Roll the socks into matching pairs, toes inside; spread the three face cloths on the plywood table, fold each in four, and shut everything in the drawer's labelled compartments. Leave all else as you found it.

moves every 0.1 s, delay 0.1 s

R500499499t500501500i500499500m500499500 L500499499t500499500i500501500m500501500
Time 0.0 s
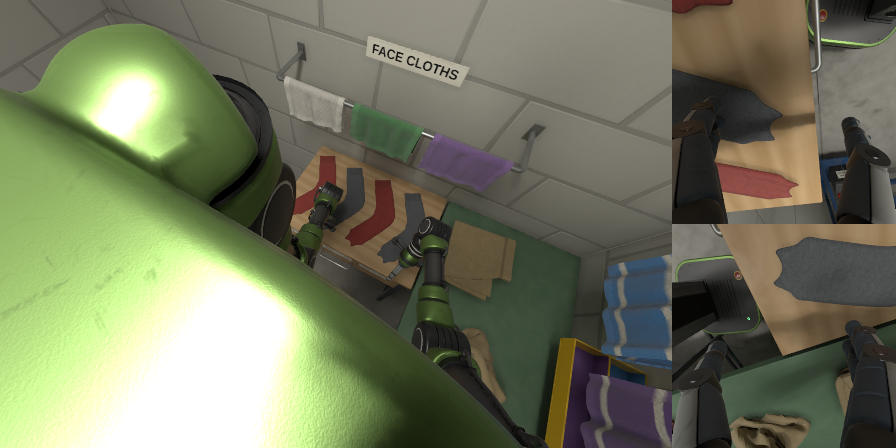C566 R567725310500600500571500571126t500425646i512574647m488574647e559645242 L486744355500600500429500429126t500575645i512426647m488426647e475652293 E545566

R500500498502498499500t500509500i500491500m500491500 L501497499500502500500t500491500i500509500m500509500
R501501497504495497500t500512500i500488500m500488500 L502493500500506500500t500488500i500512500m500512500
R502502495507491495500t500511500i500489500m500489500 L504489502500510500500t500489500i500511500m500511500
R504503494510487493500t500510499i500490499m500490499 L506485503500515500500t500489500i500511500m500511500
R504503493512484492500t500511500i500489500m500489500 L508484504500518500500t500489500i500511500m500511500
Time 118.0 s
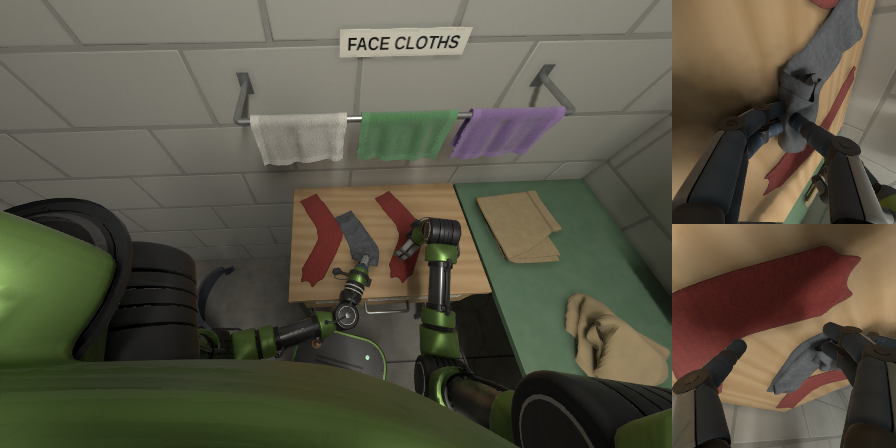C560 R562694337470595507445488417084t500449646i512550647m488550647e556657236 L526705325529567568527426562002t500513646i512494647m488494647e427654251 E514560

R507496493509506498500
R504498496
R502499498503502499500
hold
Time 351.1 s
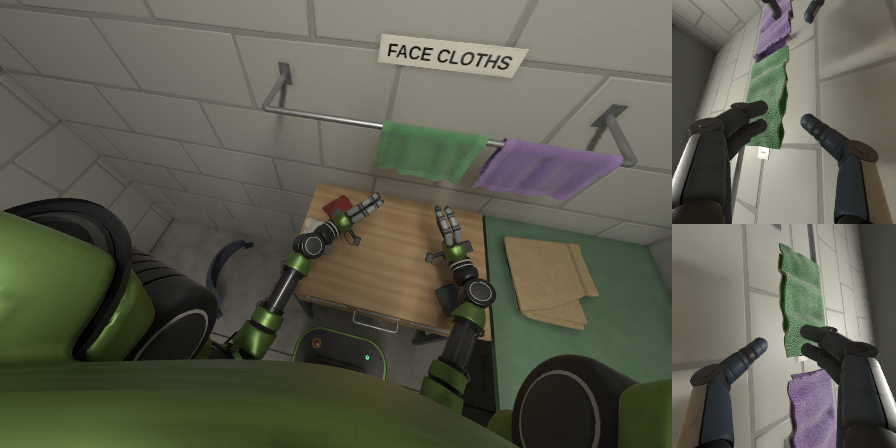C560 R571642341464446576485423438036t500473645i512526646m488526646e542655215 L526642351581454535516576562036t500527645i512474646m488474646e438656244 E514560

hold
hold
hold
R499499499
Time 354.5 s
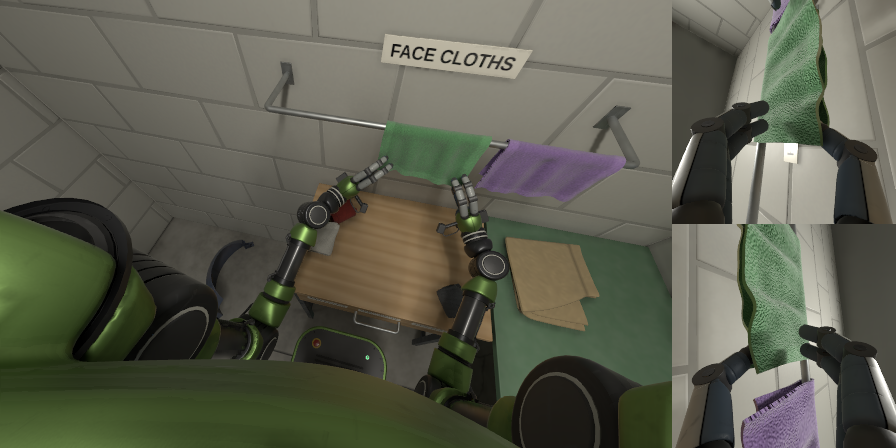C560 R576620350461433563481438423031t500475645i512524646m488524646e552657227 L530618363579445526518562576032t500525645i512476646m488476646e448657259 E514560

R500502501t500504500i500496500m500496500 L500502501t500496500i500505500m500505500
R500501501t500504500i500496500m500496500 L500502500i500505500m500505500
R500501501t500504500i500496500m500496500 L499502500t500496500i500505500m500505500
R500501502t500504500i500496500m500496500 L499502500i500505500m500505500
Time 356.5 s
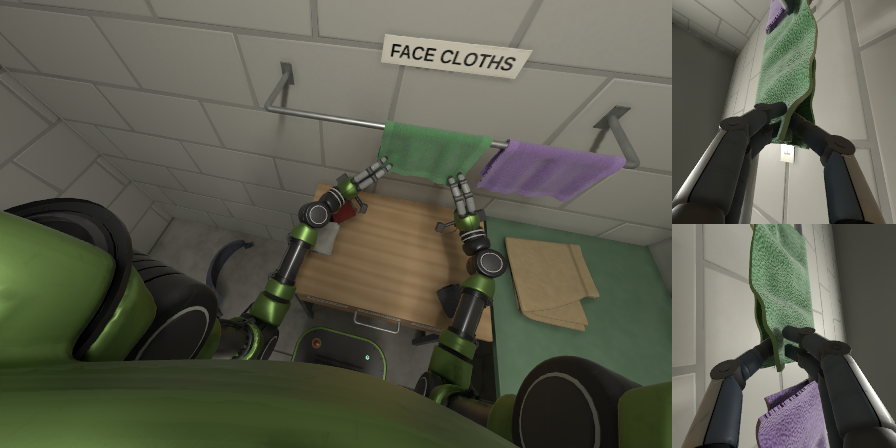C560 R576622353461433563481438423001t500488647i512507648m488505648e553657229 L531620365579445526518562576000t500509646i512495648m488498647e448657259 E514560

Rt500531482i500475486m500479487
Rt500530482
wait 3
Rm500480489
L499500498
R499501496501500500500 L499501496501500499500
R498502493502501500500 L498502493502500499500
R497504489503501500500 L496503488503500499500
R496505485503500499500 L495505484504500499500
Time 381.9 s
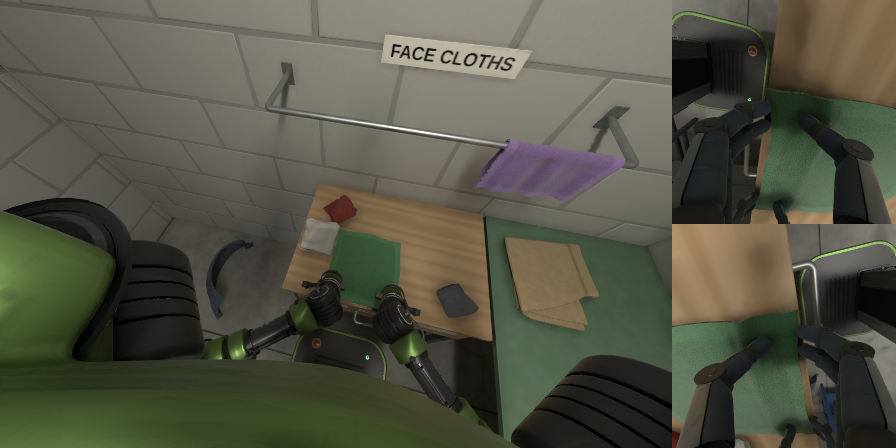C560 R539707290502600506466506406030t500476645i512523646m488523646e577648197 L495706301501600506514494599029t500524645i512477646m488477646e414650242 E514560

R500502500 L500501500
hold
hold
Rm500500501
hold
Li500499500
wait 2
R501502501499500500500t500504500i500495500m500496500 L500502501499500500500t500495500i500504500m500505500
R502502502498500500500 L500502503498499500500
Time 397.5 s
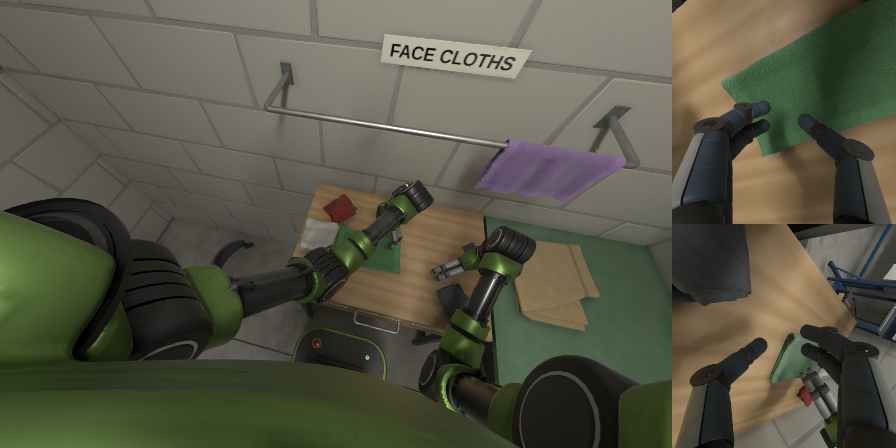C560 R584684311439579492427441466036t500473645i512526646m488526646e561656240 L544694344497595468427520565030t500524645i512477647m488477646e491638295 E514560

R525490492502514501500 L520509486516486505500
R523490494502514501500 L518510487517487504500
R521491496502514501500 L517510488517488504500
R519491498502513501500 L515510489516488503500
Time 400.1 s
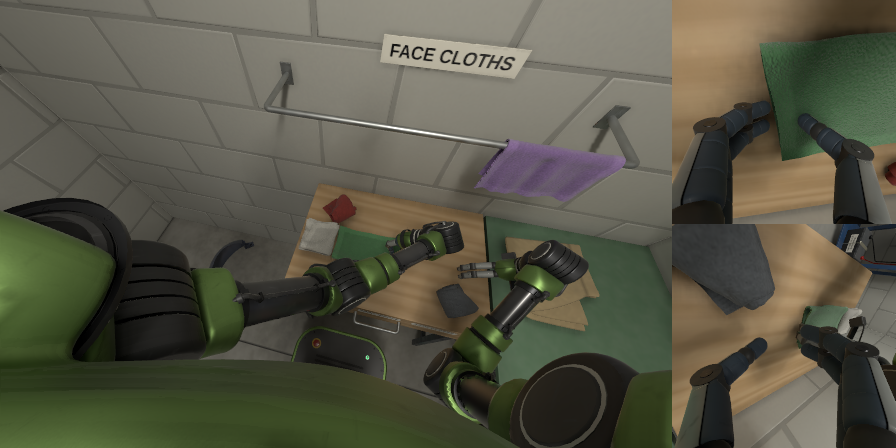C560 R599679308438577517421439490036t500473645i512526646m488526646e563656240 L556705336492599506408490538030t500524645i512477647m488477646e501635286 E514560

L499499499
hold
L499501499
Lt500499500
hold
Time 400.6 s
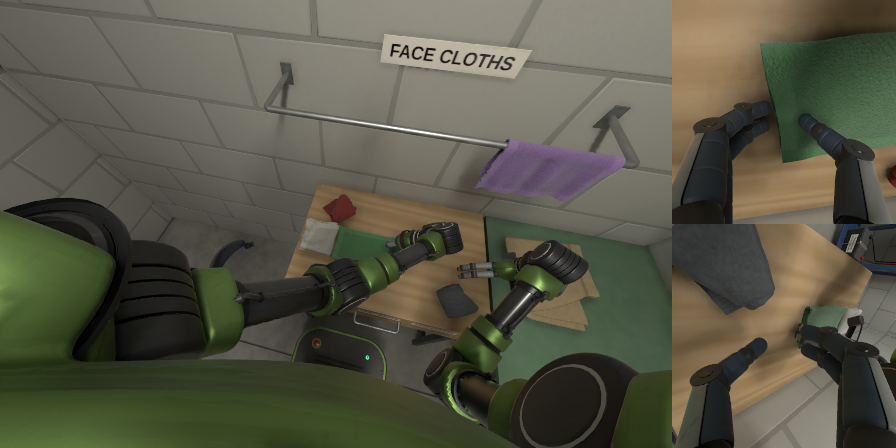C560 R599679308438577517421439490036t500473645i512526646m488526646e563656240 L556706335492599506408490538030t500525645i512477646m488477646e501635286 E514560

hold
L498501500500500500500t500495500i500504500m500504500
L496501500500500501500
L495501500t500495500i500505500m500504500
L495501500501500502500t500495500i500504500m500504500
L495501501501500503500t500495500i500504500m500504500
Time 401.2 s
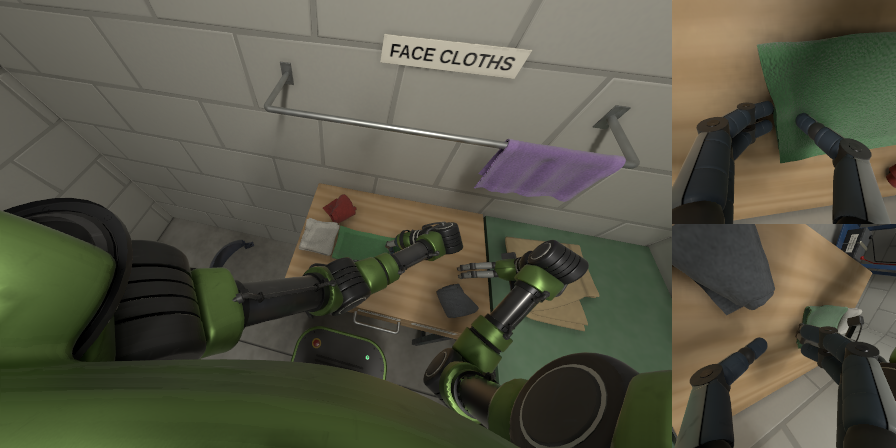C560 R599679309438577517421439490036t500473645i512526646m488526646e563656240 L555706336491599507408490538024t500521645i512481646m488480646e501635286 E514560

L495501501501500503500t500495500i500504500m500504500
L495501501502500504500t500495500i500505500m500505500
L495501500502500505500t500495500m500505500
L495501500502500505500t500495500i500505500m500505500
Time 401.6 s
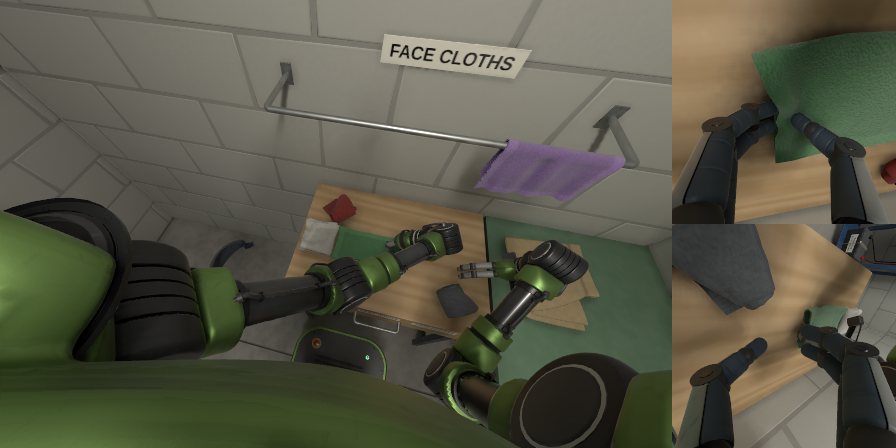C560 R599679309438577517421439490036t500473645i512526646m488526646e563656240 L554706336488599508409486538015t500516645i512484646m488484647e502634286 E514560

L495501501502500505500t500495500i500505500m500505500
L495501501502500505500t500495500i500505500m500506500
L496501500502500504500t500494500i500505500
L497502500502500503500t500499499i500506499m500507499
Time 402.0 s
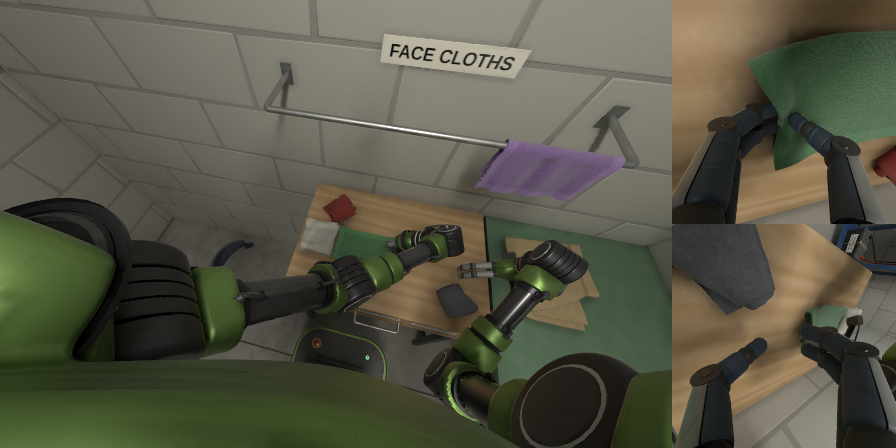C560 R599679309438577517421439490036t500473645i512526646m488526646e563656240 L553706337482598510410480537008t500513646i512488647m488487647e504632287 E514560

L497502500501500503500i500507499m500502499
Li500507499
L497501499i500506499
Lt500498499i500507499
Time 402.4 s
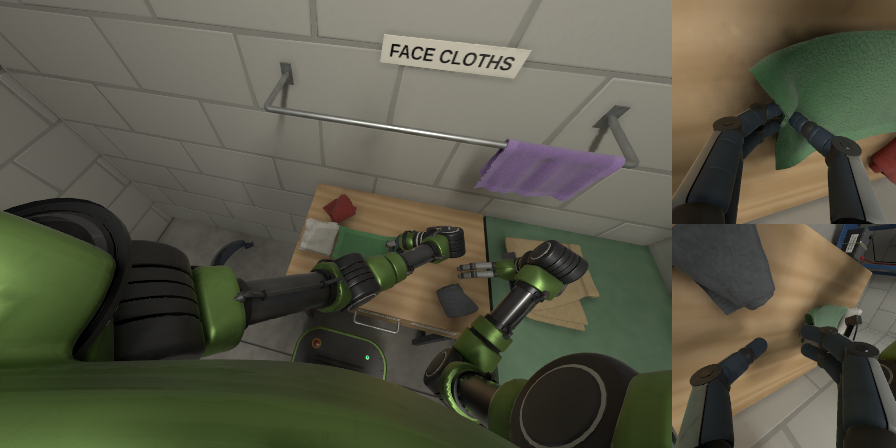C560 R599679309438577517421439490036t500473645i512526646m488526646e563656240 L553706337479597512410476537007t500514646i512492647m488488647e506630287 E514560

Li500507499
L498501499t500498499i500505499
Lt500488495i500509495m500509496
Lt500478489i500516491m500516493
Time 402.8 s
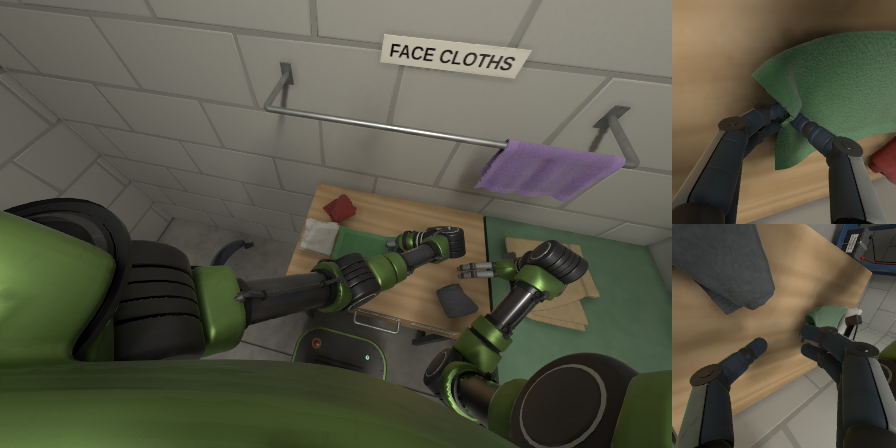C560 R599679309438577517421439490036t500473645i512526646m488526646e563656240 L552706337478597511410476537007t500515646i512494648m488488647e506630287 E514560

Lt500471484i500522487m500522489
Lt500474486i500521488m500519491
hold
Lt500476487m500516492
L499498499500500498500
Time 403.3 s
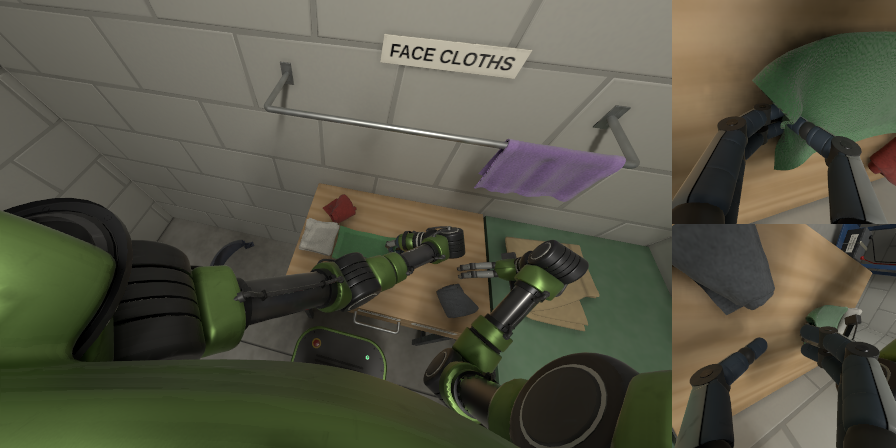C560 R599679309438577517421439490036t500473645i512526646m488526646e563656240 L552706337478597511410475537000t500511644i512495647m488494645e506630287 E514560

L498497500500500494500
L497495500499500488500
L494492500499500483500
L492489501498501480500
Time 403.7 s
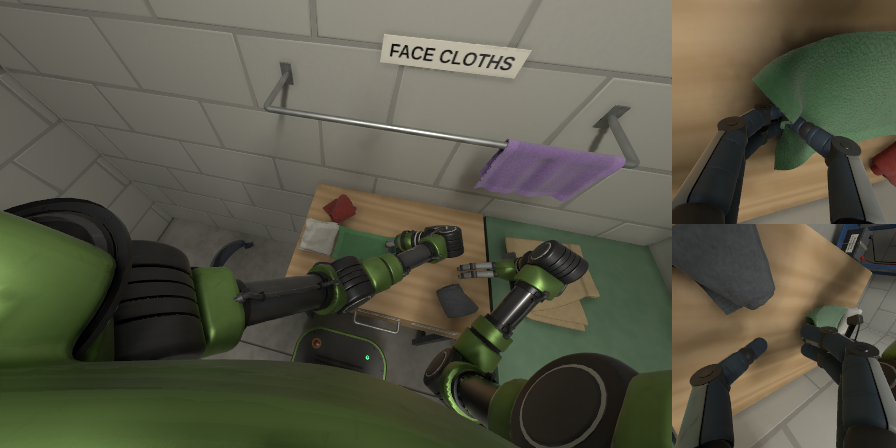C560 R599679309438577517421439490036t500473645i512526646m488526646e562656240 L552706337482598511410479537000t500510644i512495647m488494645e502634286 E514560

L490486501498501478500
L489485501498501478500
L486484502499500478500
L483483502499499479500
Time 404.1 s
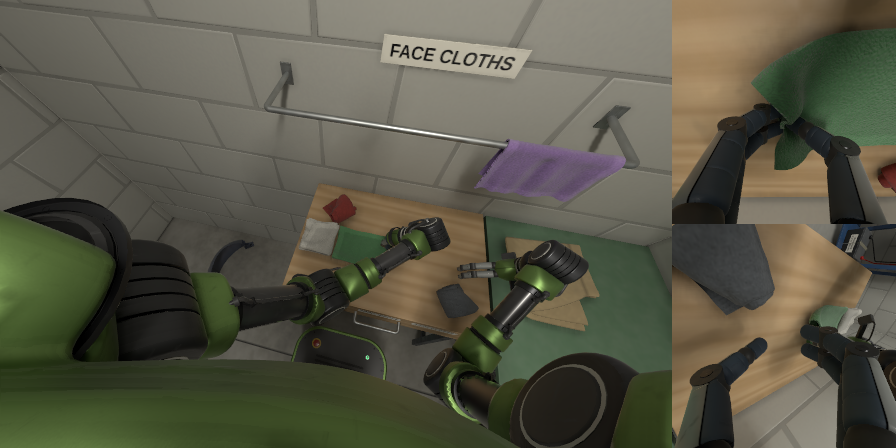C560 R599679308438577517421439490036t500473645i512526646m488526646e563656240 L551702337508599509408504538000t500510644i512495647m488494645e488645282 E514560

L479482503499498479500
L476482504499498480500
L473484505498498481500
L471486505497498483500
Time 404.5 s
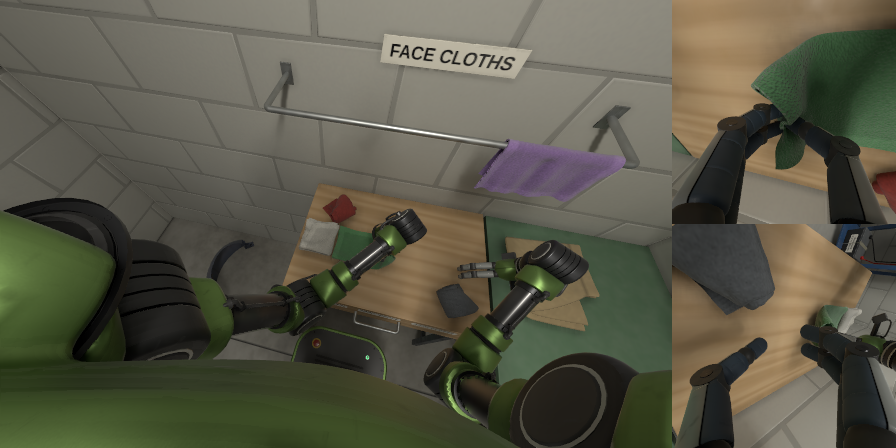C560 R599679308438577517421439490036t500473645i512526646m488526646e563656240 L545696338531595508411527536000t500509643i512495647m488494645e474651277 E514560

L469488506496497485500
L468490506495497487500
L467492507495497488500
L467494508495496489500
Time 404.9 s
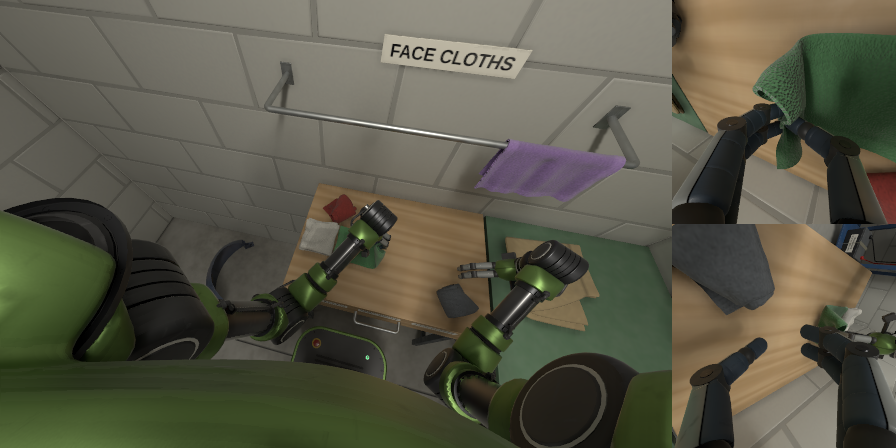C560 R599679309438577517421439490036t500473645i512526646m488526646e563656240 L537692340546588506415542533000t500509643i512495647m488494645e463655273 E514560

L467498507495496489500
L468500507494496488500
L469503506494496488500
L470505506494496488500
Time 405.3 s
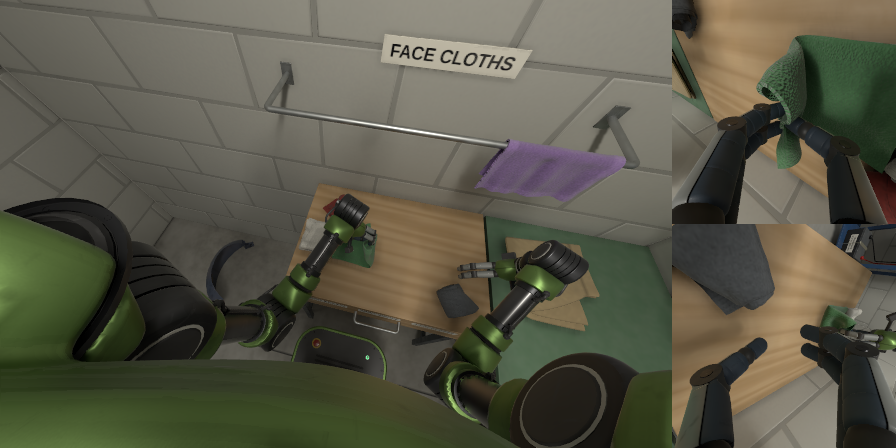C560 R599679309438577517421439490036t500473645i512526646m488526646e563656240 L525691343559581502422557526000t500509643i512495647m488494645e456656270 E514560

L473506505495496489500
L476507504496497491500
L482506503497498492500
L487505502498498495500
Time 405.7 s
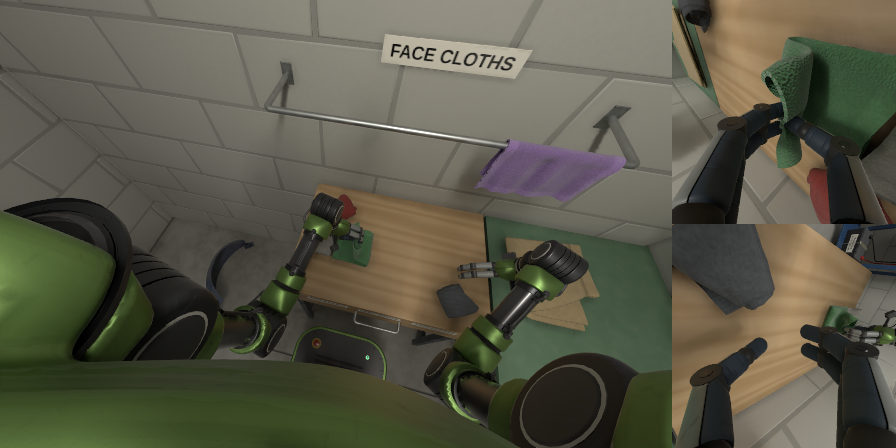C560 R599679309438577517421439490036t500473645i512526646m488526646e563656240 L517692345569572500429568518000t500509643i512495647m488494645e452657266 E514560

hold
hold
hold
hold
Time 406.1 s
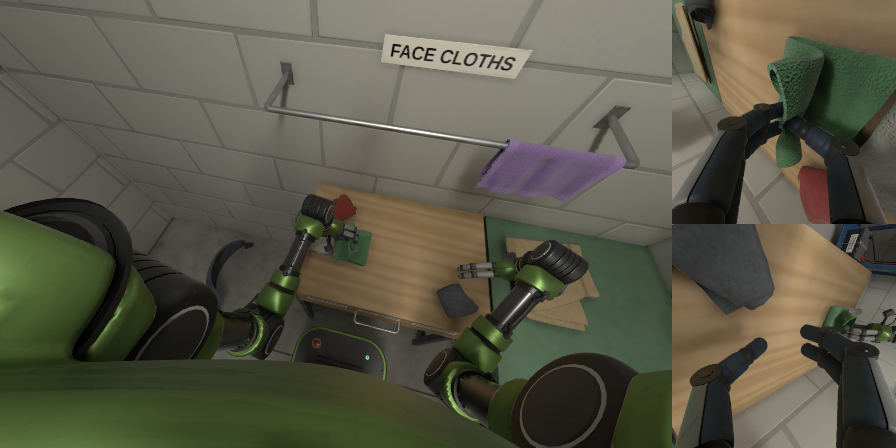C560 R599679309438577517421439490036t500473645i512526646m488526646e563656240 L514694346572569500432571516000t500509643i512495647m488494645e451657265 E514560

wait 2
L496501500499500498500
L492503501498500496500
L487506502496500494500
L485509502496499493500
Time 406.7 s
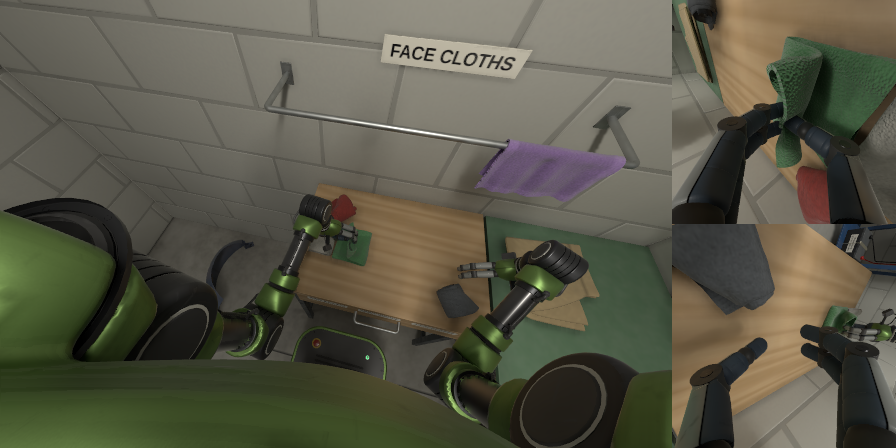C560 R599679309438577517421439490036t500473645i512526646m488526646e563656240 L512694346574568499433573515000t500509643i512495647m488494645e451657265 E514560

L485511502496499493500
L487511502496499493500
L489511501496499494500
L491510501497499496500
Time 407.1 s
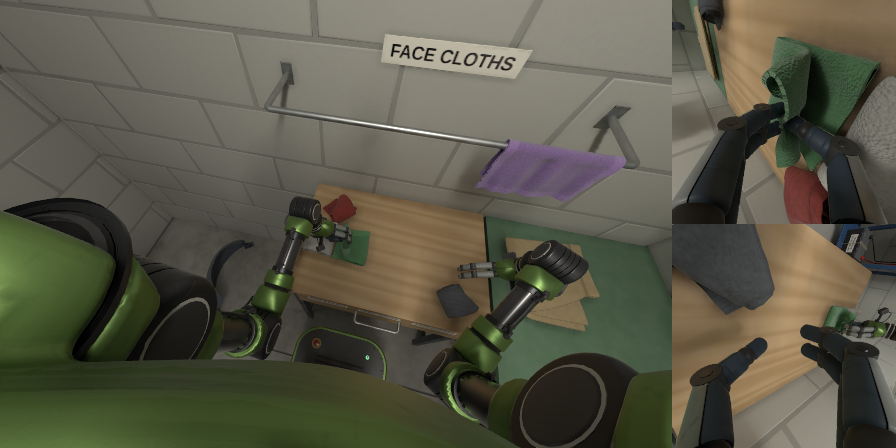C560 R599679309438577517421439490036t500473645i512526646m488526646e563656240 L508698347579561496439579511000t500508643i512495647m488494645e450657265 E514560

L493508501498499497500
L496506500498499498500
hold
hold
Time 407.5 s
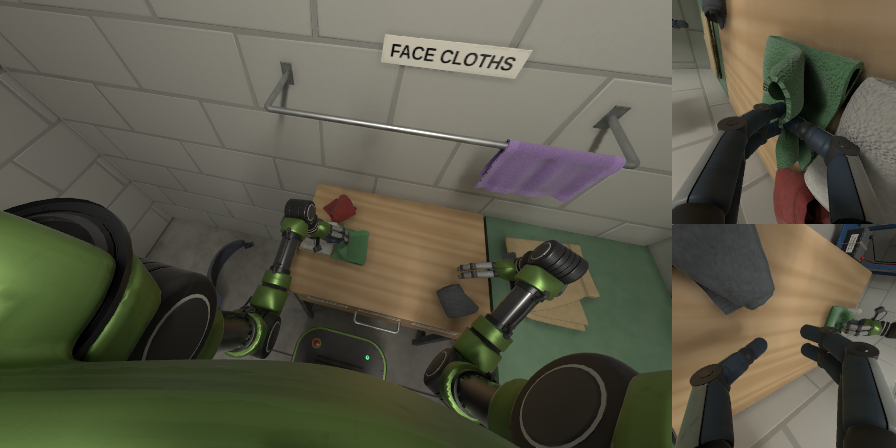C560 R599679309438577517421439490036t500473645i512526646m488526646e563656240 L506700347581558495442581508000t500508643i512495647m488493645e449657265 E514560

L499500500t500479488
hold
hold
L499500499
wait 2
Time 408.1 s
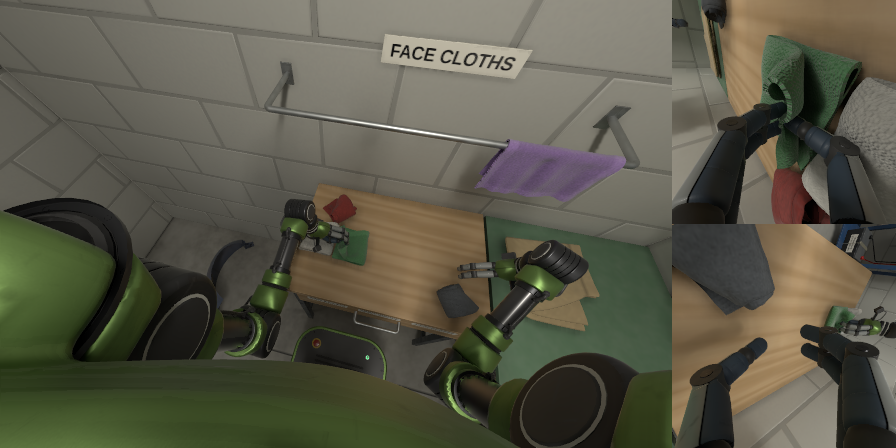C560 R599679309438577517421439490036t500473645i512526646m488526646e563656240 L506701347581558495442581507000t500508643i512495647m488493645e449657265 E514560

L499500499
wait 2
L500497499t500482490i500518490m500514492
L501495499t500495497i500504496m500502497
L501494499t500510501i500488499m500489500
L502495499t500516503i500483500m500484502
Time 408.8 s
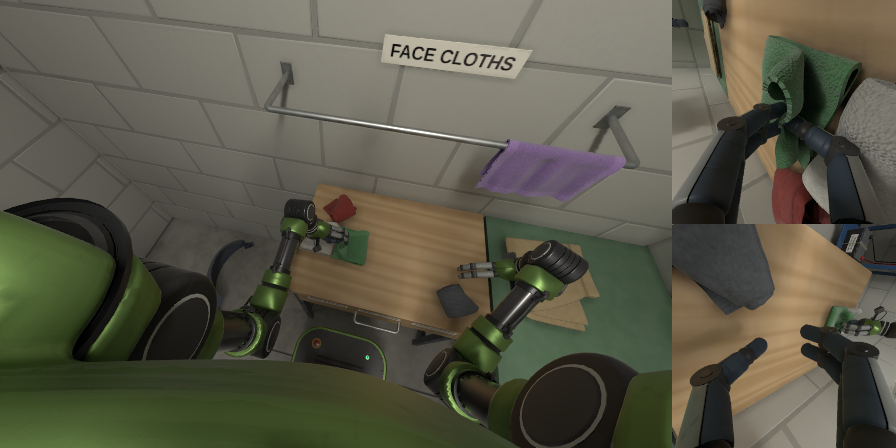C560 R599679309438577517421439490036t500473645i512526646m488526646e563656240 L506700347581558495442581507000t500508643i512494647m488493645e449657265 E514560

L502495499t500517503i500482500m500484502
L502495499t500512502i500489501
L502496499t500504500m500496500
L502496499t500499500
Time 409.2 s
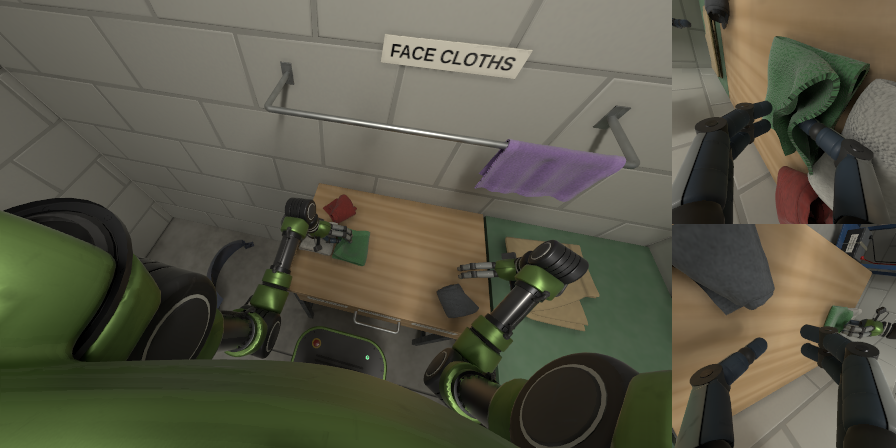C560 R599679309438577517421439490036t500473645i512526646m488526646e563656240 L507699347581558495442581507030t500525645i512477646m488477647e450657265 E514560

L502496499t500498500i500501500m500501500
Li500501500
L501497499
hold
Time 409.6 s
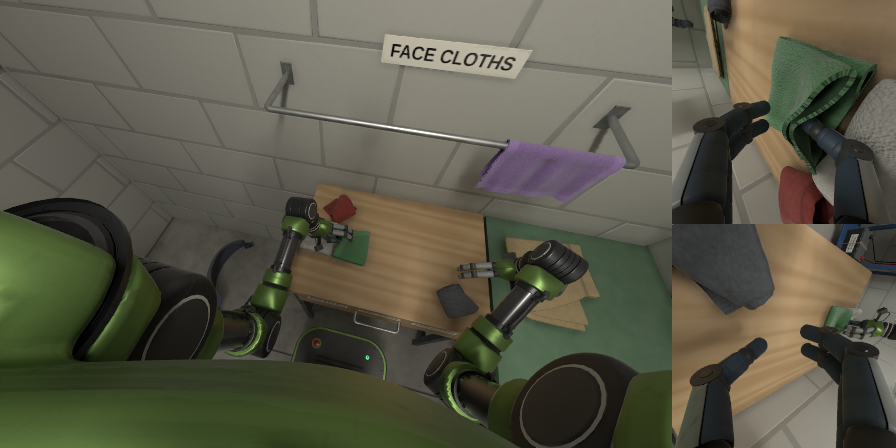C560 R599679309438577517421439490036t500473645i512526646m488526646e563656240 L507698347581558495442581507031t500524645i512477647m488476647e450657265 E514560

hold
hold
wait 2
L494500501t500503500i500497500m500497500
R499498499 L488499501
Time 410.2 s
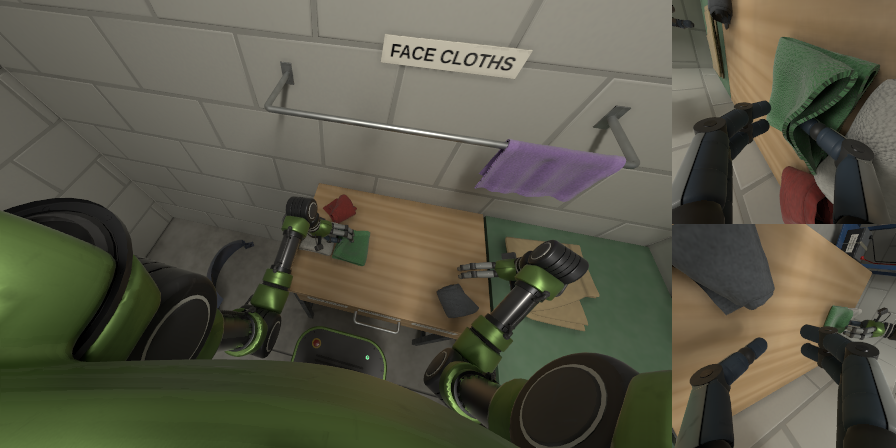C560 R599679309438577517421439490036t500473645i512526646m488526646e563656240 L508697347581558495442581507030t500524645i512477646m488477647e450657265 E514560

R498497500 L481498503i500497500
R498496501 L478497503m500499500
R497495503 L478496503
R496494503501500500500 L481495503
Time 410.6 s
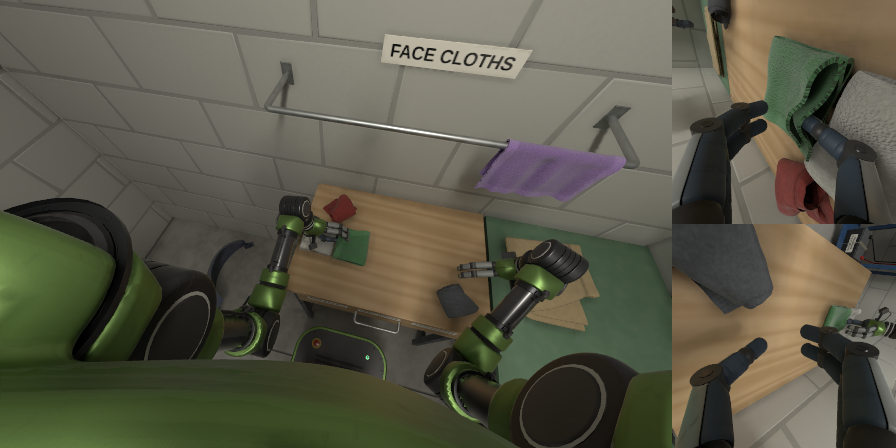C560 R599679309438577517421439490036t500473645i512526646m488526646e563656240 L503697348581558495442581507036t500527646i512474647m488474647e449657265 E514560

R495494504503500501500 L487494502502500499500
R494494506505499502500 L492492501503499498500
R492493511510498505500 L496488500506498496500
R489492516514497507500 L499483500509497494500
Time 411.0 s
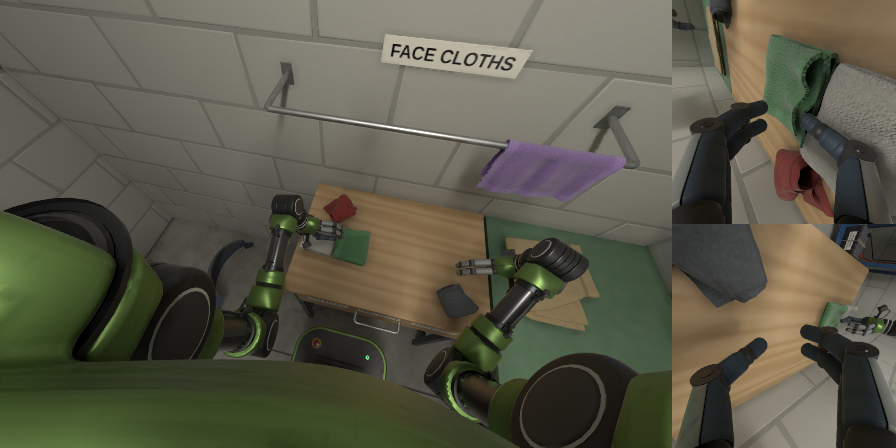C560 R597677310438576519422439488036t500473645i512526646m488526646e563656240 L498695349582557496443582508036t500527646i512474647m488474647e449657265 E514560

R486491521517496509500 L501478500512496493500
R484490524518496510500 L503475501512496492500
R484489526519497511500 L504474501512495492500
R484489526518499512500 L504475502512495492500
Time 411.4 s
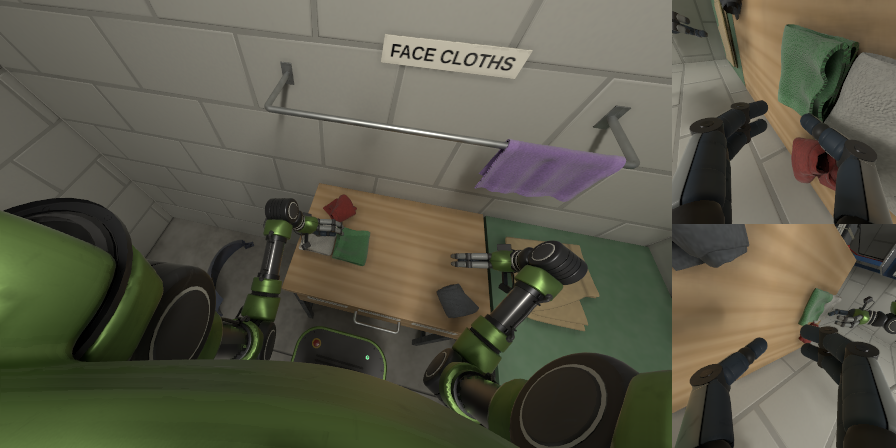C560 R592673318429564529430435472036t500473645i512526646m488526646e563657240 L498688350586550507449585517036t500527646i512474647m488474647e448657259 E514560

R484489525517500513500 L505476502512495491500
R484489524516501514500 L505477503511495491500
R484489524516501515500 L506477503511495491500
R485489524516502515500 L506478503511495491500
